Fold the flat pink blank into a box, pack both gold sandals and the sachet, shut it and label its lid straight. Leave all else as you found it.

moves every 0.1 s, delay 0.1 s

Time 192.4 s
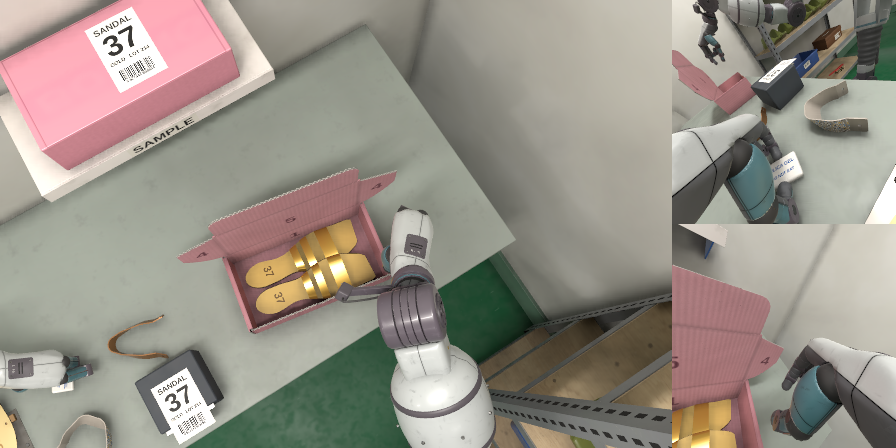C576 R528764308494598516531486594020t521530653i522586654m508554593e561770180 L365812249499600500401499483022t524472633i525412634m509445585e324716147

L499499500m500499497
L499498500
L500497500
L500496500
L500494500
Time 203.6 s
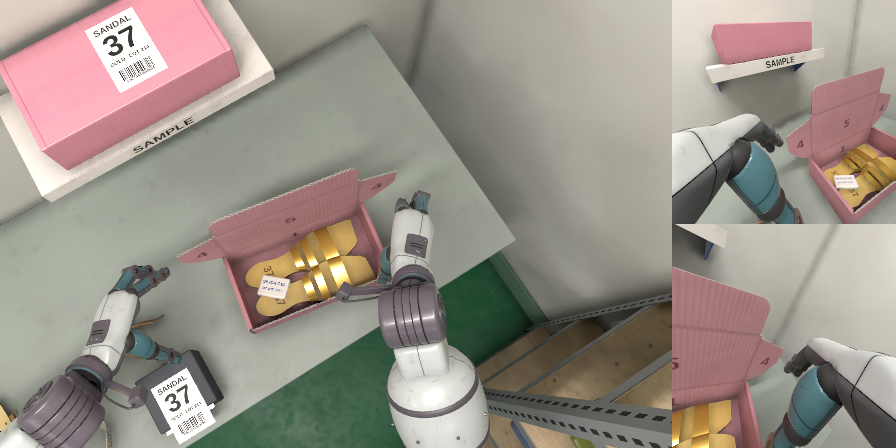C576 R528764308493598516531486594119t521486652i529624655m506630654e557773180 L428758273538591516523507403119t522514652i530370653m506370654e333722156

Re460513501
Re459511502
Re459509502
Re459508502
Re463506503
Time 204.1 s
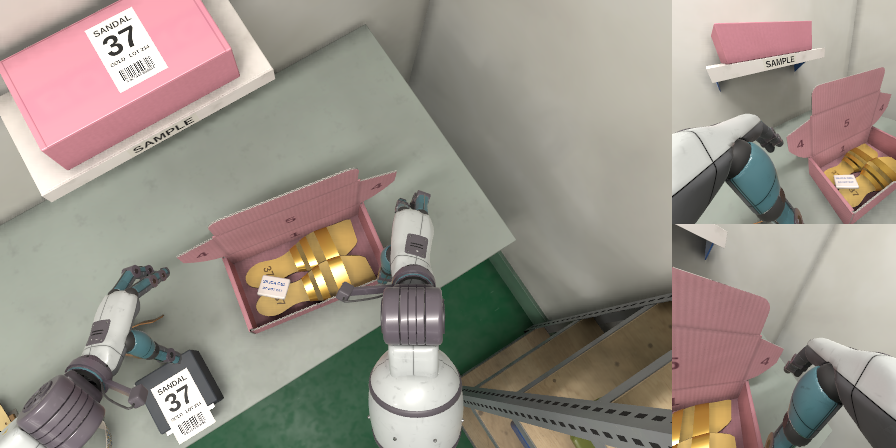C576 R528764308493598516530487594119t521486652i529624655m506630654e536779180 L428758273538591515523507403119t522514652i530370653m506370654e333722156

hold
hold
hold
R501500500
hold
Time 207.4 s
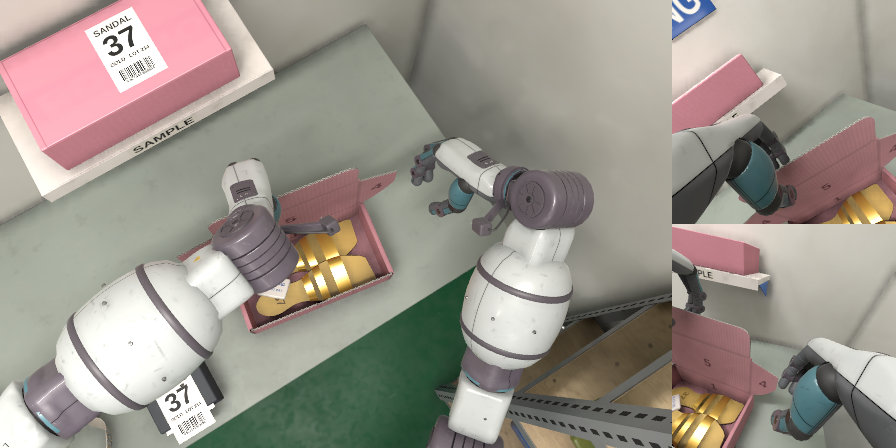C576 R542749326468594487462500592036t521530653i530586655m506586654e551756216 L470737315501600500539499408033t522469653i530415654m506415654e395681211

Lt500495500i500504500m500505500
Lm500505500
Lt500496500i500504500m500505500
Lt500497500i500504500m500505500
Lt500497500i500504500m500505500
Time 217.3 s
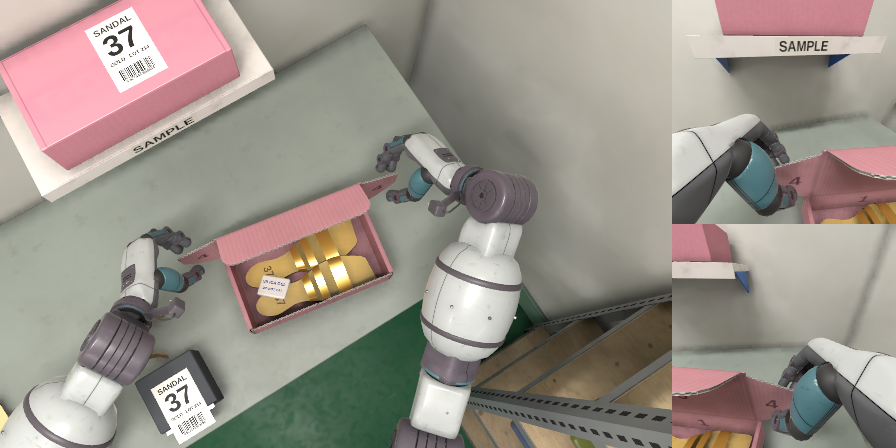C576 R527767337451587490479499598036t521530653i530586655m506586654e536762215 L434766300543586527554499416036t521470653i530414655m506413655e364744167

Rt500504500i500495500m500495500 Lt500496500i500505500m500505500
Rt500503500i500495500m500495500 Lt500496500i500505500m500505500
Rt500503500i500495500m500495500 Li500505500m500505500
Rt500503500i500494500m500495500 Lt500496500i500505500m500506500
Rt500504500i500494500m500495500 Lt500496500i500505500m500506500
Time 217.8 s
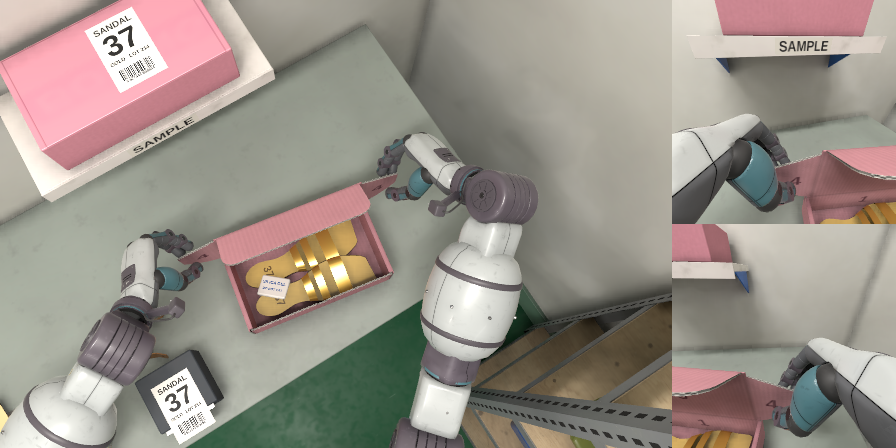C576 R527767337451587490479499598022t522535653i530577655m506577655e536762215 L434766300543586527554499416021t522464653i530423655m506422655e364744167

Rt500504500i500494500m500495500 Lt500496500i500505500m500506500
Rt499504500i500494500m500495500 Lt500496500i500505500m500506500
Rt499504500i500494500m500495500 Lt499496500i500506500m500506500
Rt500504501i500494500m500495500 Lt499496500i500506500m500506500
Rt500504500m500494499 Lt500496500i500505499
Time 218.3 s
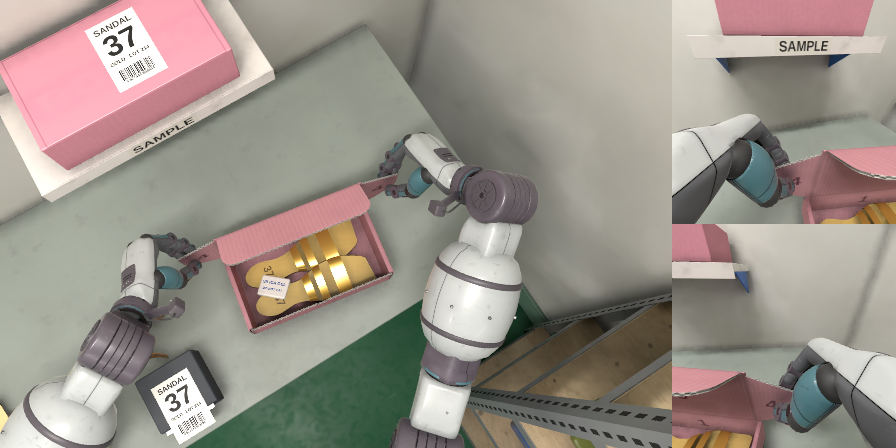C576 R527767337451587490479499598008t521541653i530568655m506570655e536762215 L434766300543586527554499416007t522458653i530430655m506431655e364744167

Rt500505500m500500499 Lt500499500i500501499m500501499
Lt502486496i500508497m500505497
Rt501514496i499490496m500495498 Lt503473489i499516493m500510494
Rt503526489i499480491m501489495 Lt505464483i499522489m501514492
Rt505536483i499473487m501485494 Lt505466484
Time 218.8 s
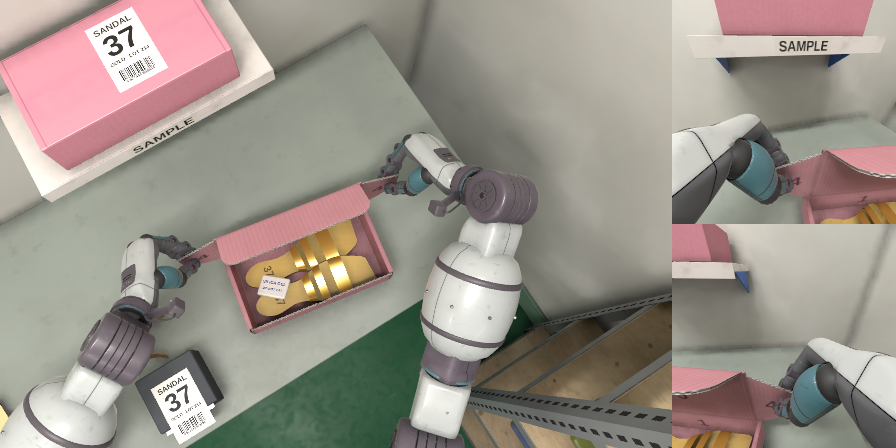C576 R527767337451587490479499598001t521545654i530565655m506568654e536762215 L434766300543586527554499416000t521454653i530437653m506433655e364744167

Lt505466484i500522489m501515493
hold
hold
hold
hold
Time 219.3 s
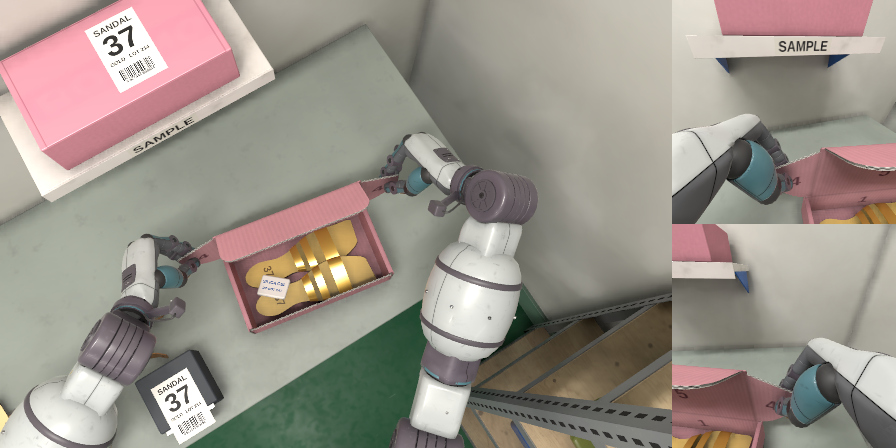C576 R527767337451587490479499598000t521547653i529563655m506565654e536762215 L435766300543586527554499416000t521453652i529437653m504435655e364744167

R502500494499509502500 L503500494501491499500
R503500488499518504500 L506501489502481498500
R505500483500523505500e475524471 L509501485503476497500
R503501483500524505500 L510501486504476496500
R500501483500524506500 L512501488504476496500e531520496
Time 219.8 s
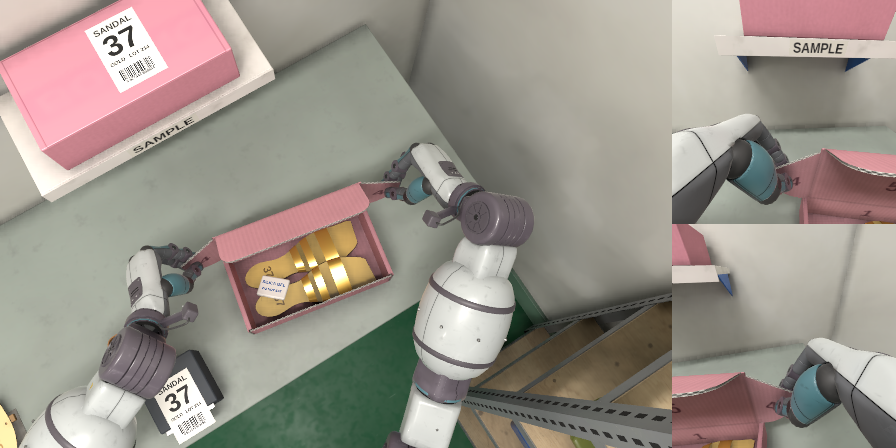C576 R527767334447585498495500600000t521547653i529563655m506565654e531768207 L436766297540585536567500426000t521453652i529437653m504435655e371751164

R498501482501523507500e476521465 L515501489505476497500e535518499
R495502480502523507500e488520458 L519501489506476497500e540516500
R492501479502523508500e495519454 L523502490507477497500e542514501
R488501478504522509500e493518453 L527501493508477497500e536504510
R483502478504521509500e489516453 L529502496508477497500t504465484m503510495e529493520
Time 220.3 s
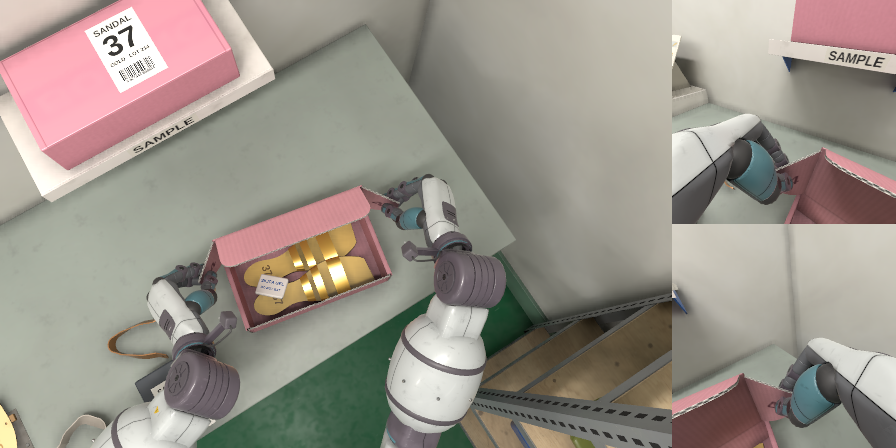C576 R527767326443579523537499593000t521547653i529563655m506565654e522779188 L441766292525579557592500460000t521453653i529437654m504436654e388760163

R479501482504522507500m501491495e485512459 L528501500507477498500e528483529
R479501486503522505500t504536483i499473486e482509466 L525501503505478499500t502465483i500525487m502507496e530478533
R483504486504518504500i499472486m500494497e486507468 L522503501505482501500e526481527
R489508485506512504500e494506466 L520507496506488502500e518487518
R496512484509505505500e510506460 L517511489509494503500e504494507
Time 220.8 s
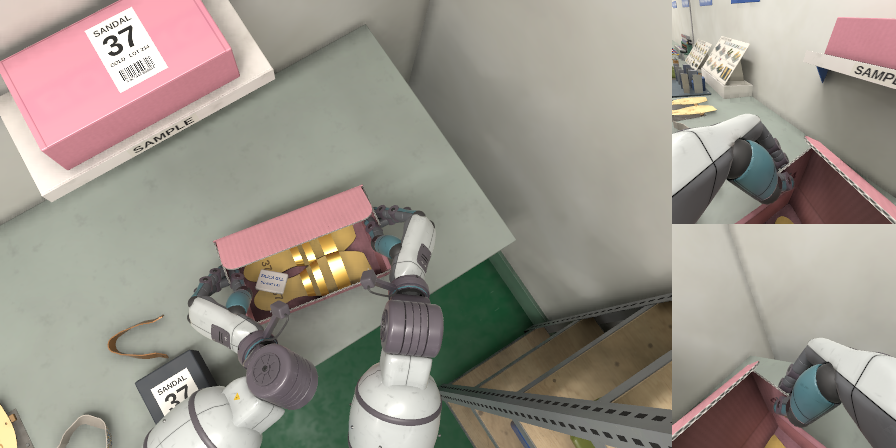C576 R520767318451571550571499571000t523546653i530565656m507561652e515785168 L452766291500570571600500500000t523454653i529434654m506439653e402753176

R500515483512500506500e525504455 L513515485511499504500e497502497
R501519483513498506500e532502453 L511520484512502504500t500466484i500526488m500506497e496510490
R502520484513498505500t500536483m501496498e533499456 L511521485512503504500e498512488
R501522486512498505500e531497461 L510523487511502505500
R500523488512498505500e527496466 L509525489511502505500e506516483
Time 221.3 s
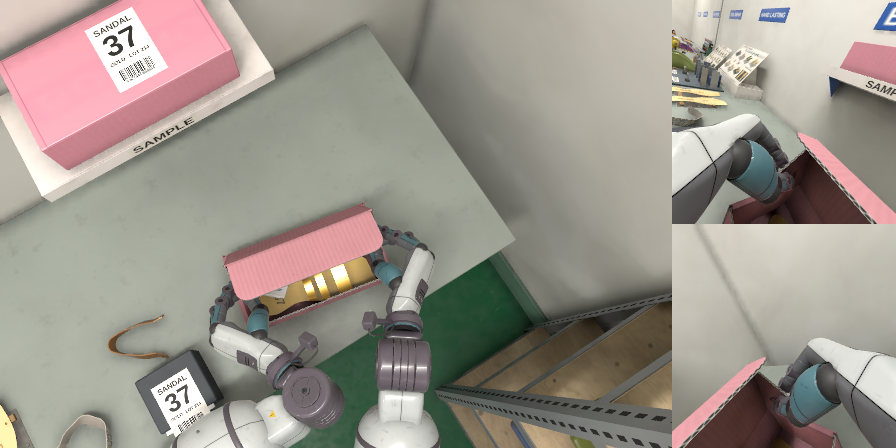C576 R521774311451557566578493563000t524546653i531566656m506560652e524786147 L457773285488556582599505511000t523453653i529434654m506439653e403754174

R499525490513497505500 L509528491512502505500e511521477
R499526492512497505500 L508528492511503505500e513521477
R497517496508497504500 L506519496506503503500e508513485
Lt498466484i500527487m501505498
Rt500536483m500497499 L504504501499502500500
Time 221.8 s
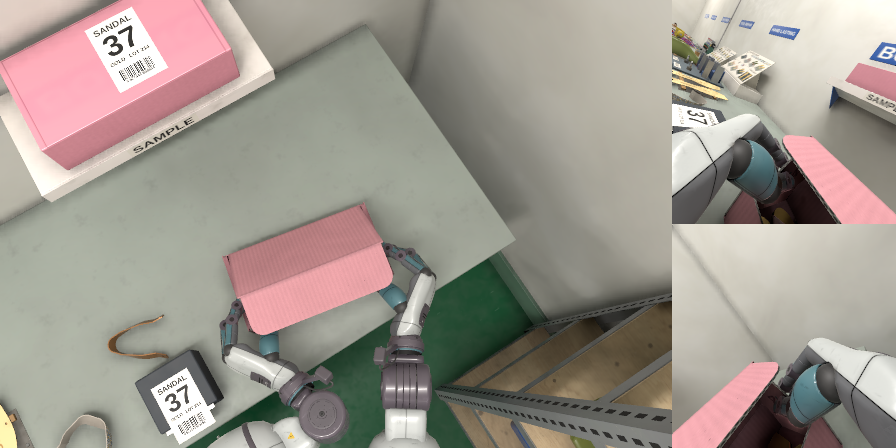C576 R523785305446535577578487561000t524546653i531566656m507561652e528785134 L459783280484535592598512513000t524453653i529433655m506439653e408762165

R495502500
Li500529486m500505498
Rt499528488i498478490m500498499
Rt499510497i499492497m500499499
Rt501500500i501500500m500500499
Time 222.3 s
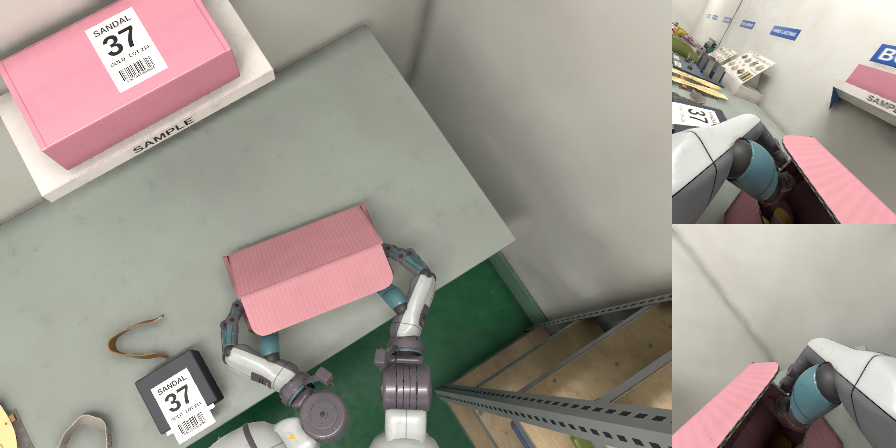C576 R523785305446534577578487561000t523546653i529566656m506561653e528785134 L459783280484535592598512513000t524453653i529433655m506439653e408762165

Rt501499500i503500500m500500499
Rt500499500i501500500m500501500 Lt497466484m500504498
R498502502499499499500
Rt500498499i500502499m500502500
Rt499494499i500508499m500510501
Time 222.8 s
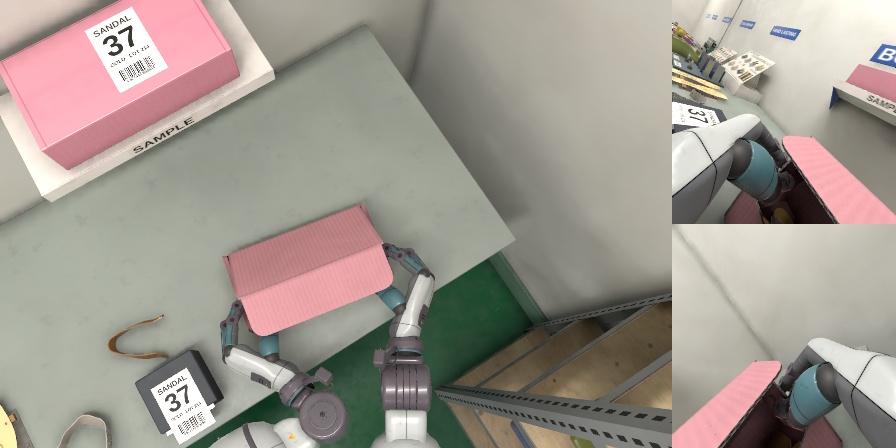C576 R523785305446535576577486562003t524543654i531569656m506563653e530785133 L459783280484535592598512513000t524453653i529433655m506439653e408762165

Rt498491499i500513498m500514501
Rt498491500i499515497m500518501 Lt496466484i500530485
Rt498496501m499517502
Rt499500500i499505498m499514502
Ri500498500
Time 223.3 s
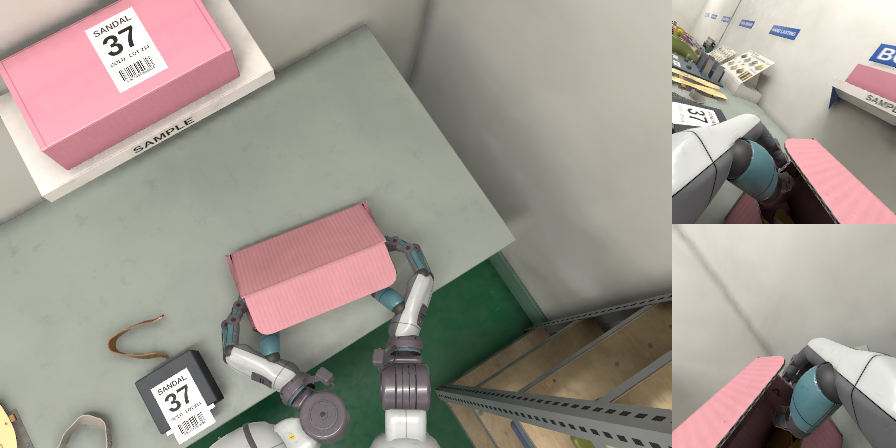C576 R522785305445536576577486562032t522534653i530586653m506585654e530785134 L459783280484535592598512512000t523454653i529434654m506439653e408762165

Rt500502500i500495502m500496501 Lm500502499
Ri500494502m500492500
hold
Ri500496500
Rm500498500
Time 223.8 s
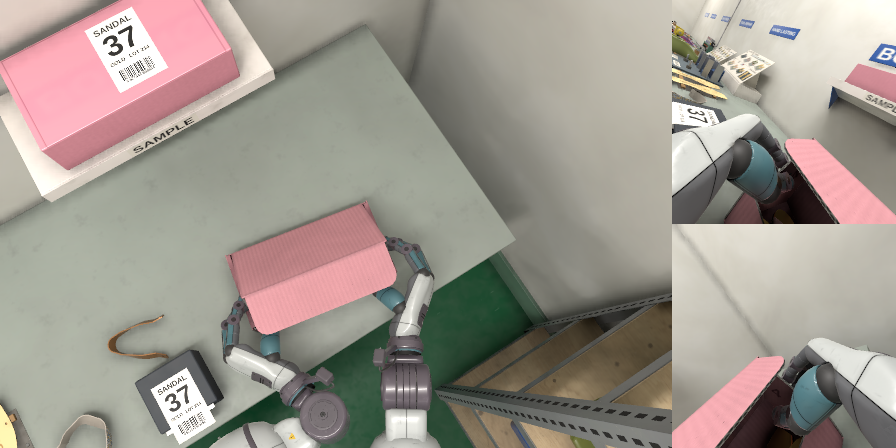C576 R522785305445535576577486562026t522536653i530582655m506582655e530785134 L460783281484535592598512512000t523454653i529434654m506439653e408762165

Ri500497500m500497500
Ri500497500 Lt495466483
Rm500497499
R500501499
R502500496499500500500i500497499
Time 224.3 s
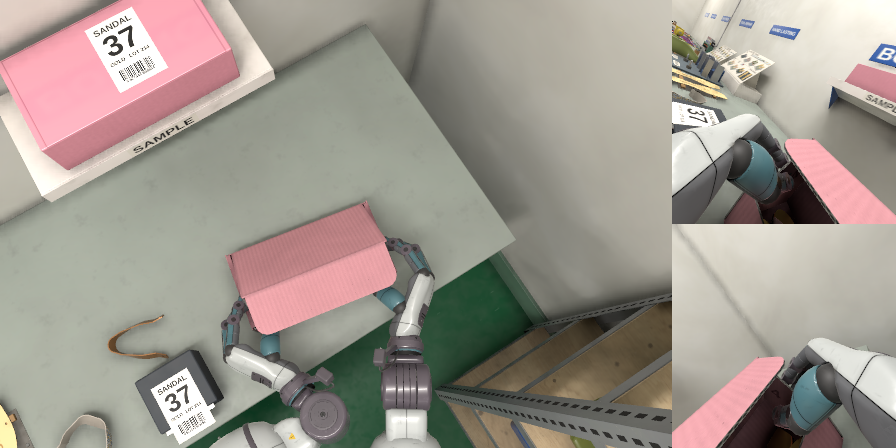C576 R523785305445535576577486562025t522536653i530581655m506581655e530785134 L460783281484535592598512512000t523454653i529434654m506439653e408762165

R506498490497500500500
R511496484496501499500m500497499
R517495480493501497500
R520494480492500497500i501498499m500501500
R515496487494500498500i500501500 Li499529485m500501500
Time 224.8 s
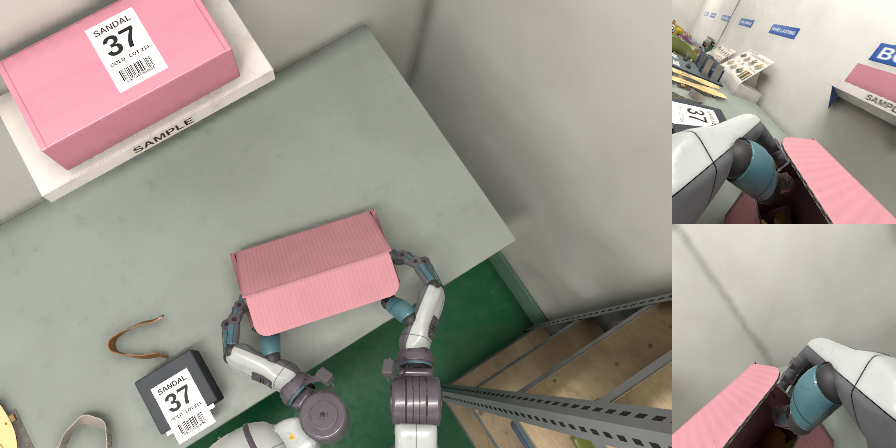C576 R527784299447541574578488562022t522536653i530578654m506578654e533784129 L460783281485535592599512512000t522453653i529435654m506439653e408762165

Ri500502500
hold
hold
hold
hold
Re497501501
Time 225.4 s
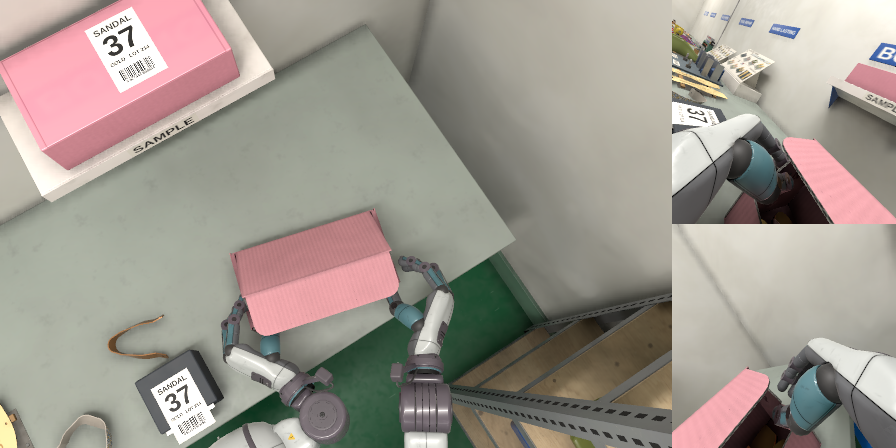C576 R531783296448546572578490562024t522536653i530580654m506580654e538782126 L460783281485535592599512512000t522453653i530435654m506439653e408762165

Re486503501
Re475505502
Re470505504 Lt494466483i498529484
Re478504503
hold
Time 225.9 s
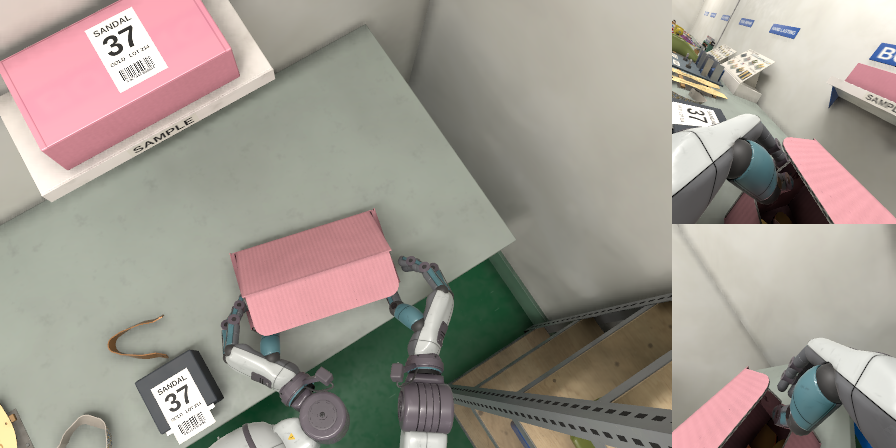C576 R531783296448546572577490563024t522536653i530580654m506580654e529784127 L460783281485535592599512512000t522453653i530435654m506439653e408762165

hold
Lm500500501
hold
hold
R505497503491500495500t500496500i500504500m500504500e518499510
R509494504482500490500t500493500i500508500m500507500e541496522
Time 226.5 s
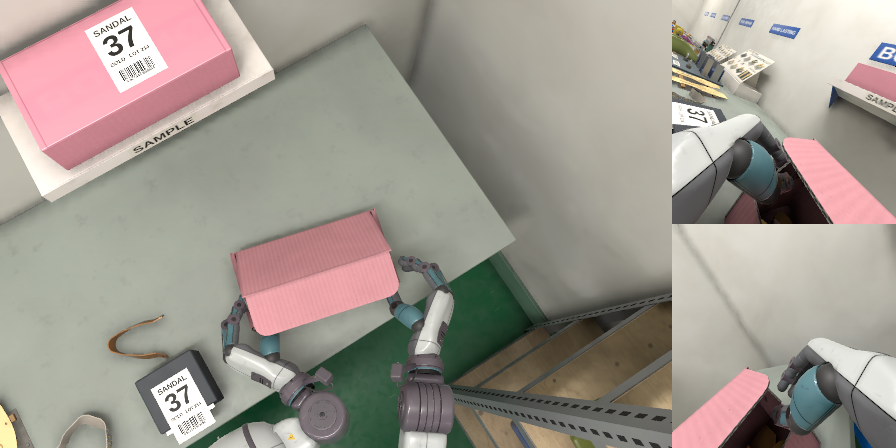C576 R531783296448546572577490562024t522536653i530580654m506580654e527785127 L460783281485535592599512512000t522454653i530435654m506439653e408763165

R513492505478500487500t500490500i500510500m500510500e558491531
R513494505477500487500t500489500i500511500m500511500e565486537
R512492506478500487500t500489500i500510500m500511500e557485544
R510491506479498487500m500507500e544485546
R507486506482493487500
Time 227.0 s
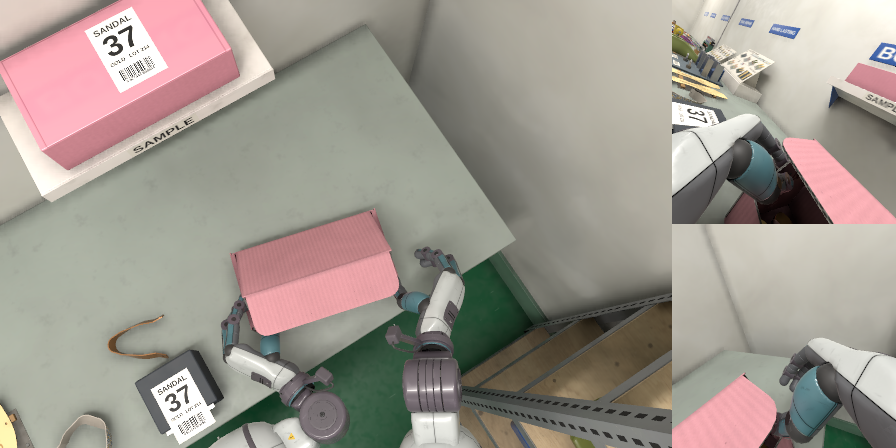C576 R537781297462577550576496564051t522522653i530594654m506594654e552780144 L460783281485535592599512512000t522454653i530435654m506438654e408762165

R505480506485488487500
R504479506486485486500
R503476506488483487500
R500475506490481487500 Lt493466483i498530483m500499501
R497476505492480488500
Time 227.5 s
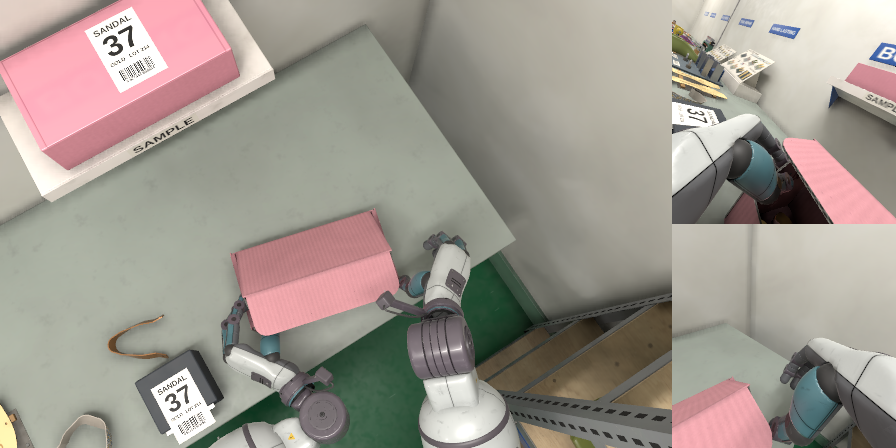C576 R540771298476595521561497579058t521519653i530597654m506597654e573768166 L460783281485535592599512512000t522454653i530435654m506438654e408762165

R493477503496479490500
R488479501500478491500
R484480500503477492500e524478507
R481480499504477493500e523479506
R479483499503478494500
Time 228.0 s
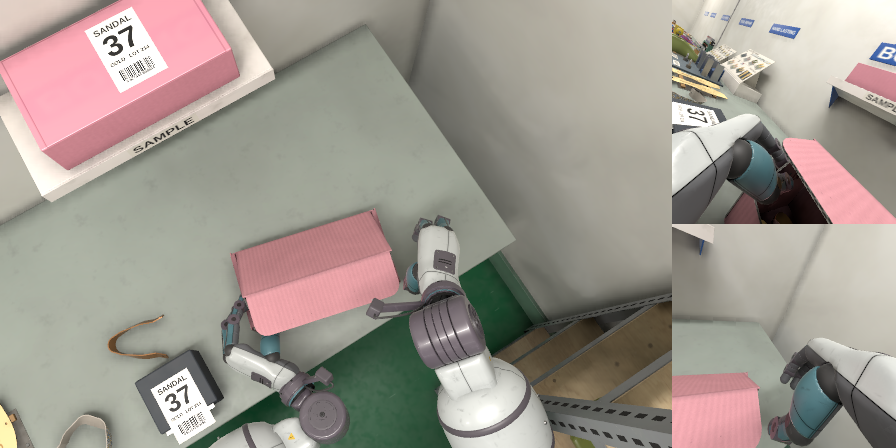C576 R536759299491599510526493596058t521519653i530597654m506597654e588755176 L460783281485535592599512512000t522454653i530435654m506438654e408762165

R474486498500478495500
R464490497496480496500
R454497496492482497500
R447502496489484497500
R444503495487485496500
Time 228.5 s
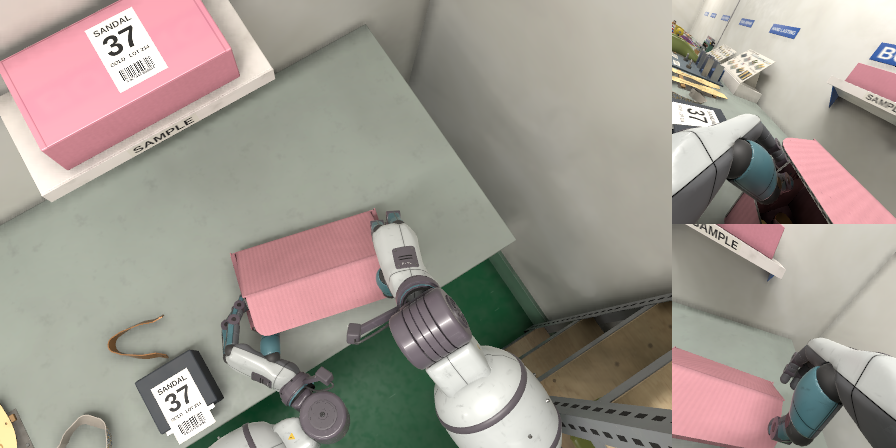C576 R520753296498600505488495599058t521519653i530597654m506597654e594744187 L460783281485535592599512512000t522454653i530435654m506438654e408763165

R444503495486486496500 Lm500498502
R447505495487487496500
R461511497491490498500
R478517498495494500500
R492520498499498501500
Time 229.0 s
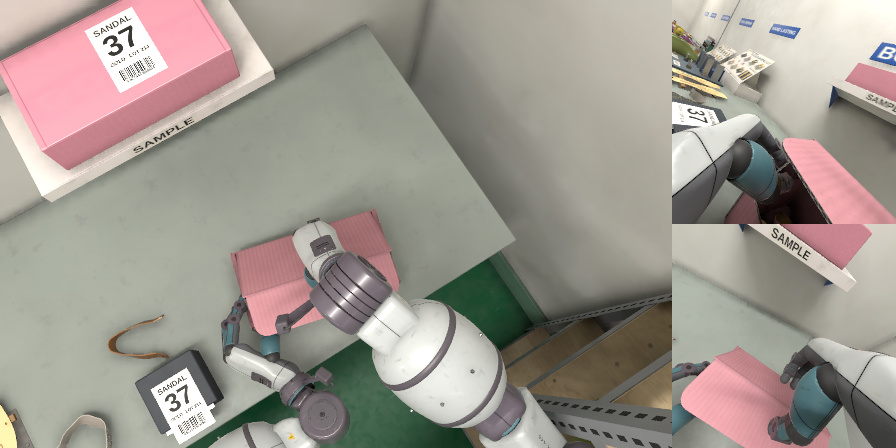C576 R496755293507599485467517593058t521519653i530597654m506597654e583739211 L460783281485535592599512512000t522454653i530435654m506438654e408763165

R499520498503500502500
R502518496507500504500
R503515494510500505500
R503509495507500503500
hold
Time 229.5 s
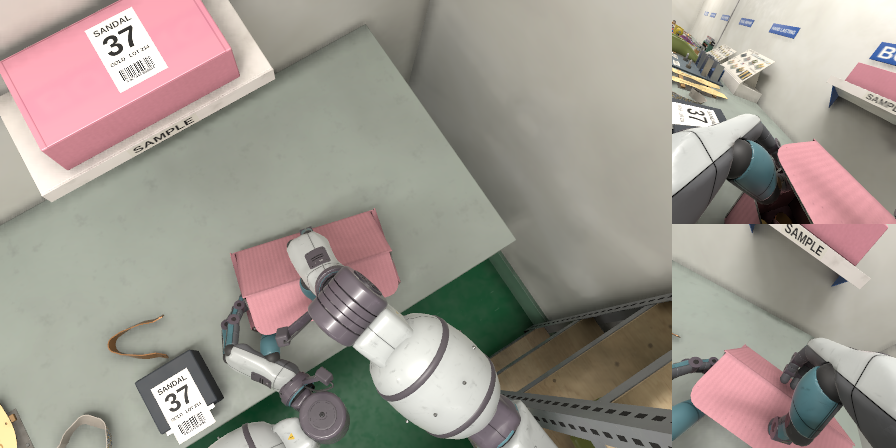C576 R492765291504599491463510592058t521519653i530597654m506597654e585743203 L460783281485535592599512512000t522454653i530435654m506438654e408763165

hold
Ri500500501
Lt493466483i498531482
Re497505496
Ri500499500e488516493
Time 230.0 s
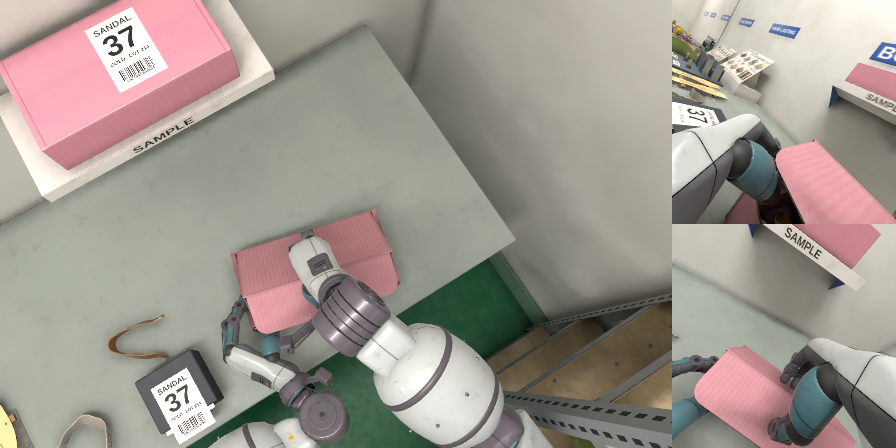C576 R493766290503600493463508593059t521518653i530598655m506598654e586744201 L460783280485535592599512512000t522454653i530435654m506438654e408763165

Re478526489
R500503501500500500500e473530488
Rt500501500e470530489
Re468529489
R500501501e467527490
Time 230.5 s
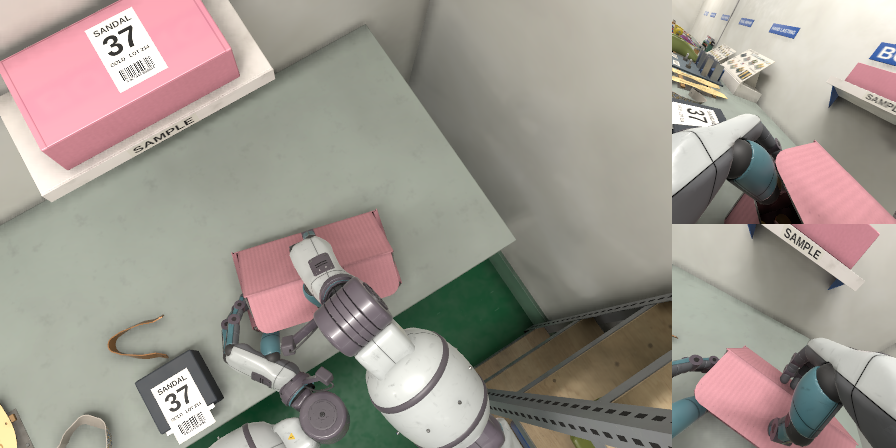C576 R493766291503600493463507592060t521518653i530597655m506598654e575755196 L460783281485535592599512512000t521454653i530436654m506438654e408762165

Re466525491
Rt501502499e465524491
Ri500500499e464521492
Rt501502500e463520492
R500500501e462518493
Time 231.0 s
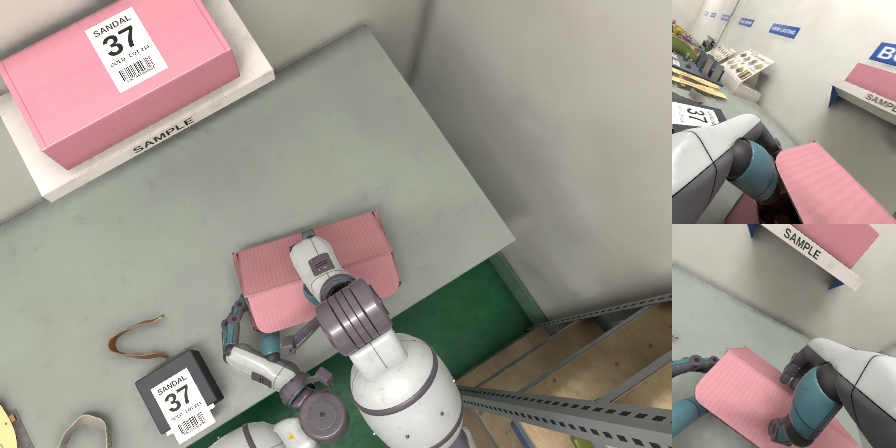C576 R493766290503600493462507592059t521518653i530597655m506598654e558768191 L460783281485535592599512512000t521454653i530436654m506438654e408763165

Re461516493
Rt500502500e461514494
R501501501500501499500e461513495
Re461511495
Rt500502500e460509496
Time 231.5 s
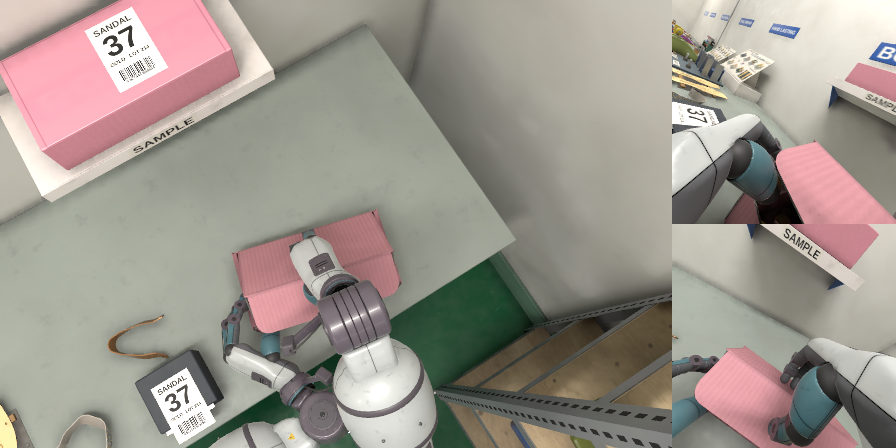C576 R493766290503600493463507592059t521519653i530597654m506598654e537776187 L460783281485535592599512512000t521454653i530436654m506438654e408762165

Ri500500501e470506497
hold
hold
hold
hold
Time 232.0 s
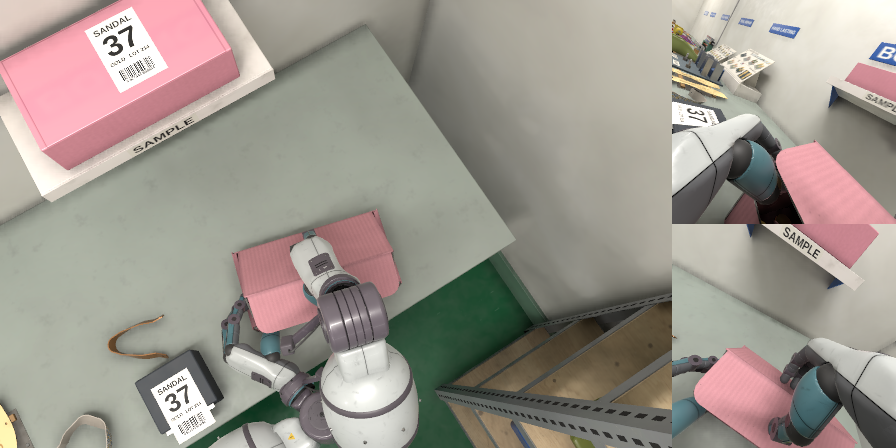C576 R493766290503600493463508593059t521519653i530598655m506598654e526779186 L460783281485535592599512512000t521454653i530436654m506438654e408762165

Lt498471488i498528485
Lt496486495i499513495m500499501
Ri500499499 Lt499500500i499500500m500499500
Lt499500500i500499500
Lt499500500m500499500
Lt499500499i501500499m500499500
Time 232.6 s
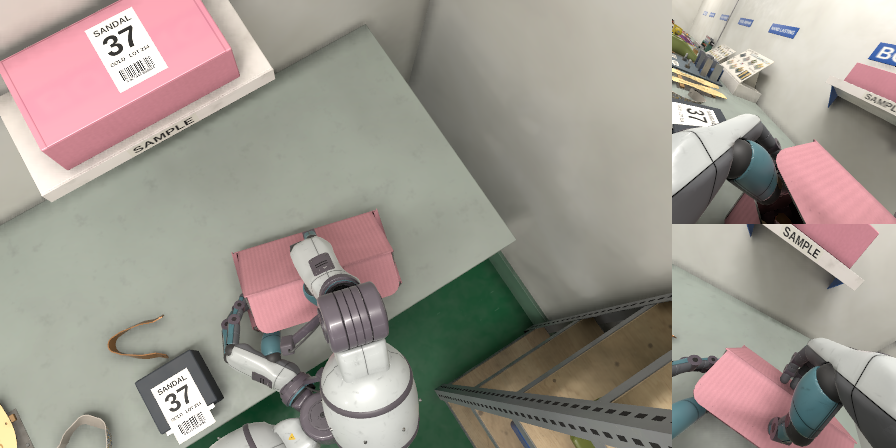C576 R493766290503600493463508593058t522519653i530597654m506598654e526779186 L460783281485535592599512511000t522456653i529434655m507437654e408762165

Lt500501499i500499499m500497500
Lt500505499i500494499m500492500
Lt500509500i500489500m499486500
Li500486500m499483500
Lt500504501i500493501m499483502
Rt499502501i500500501 Lt500500501m500495501
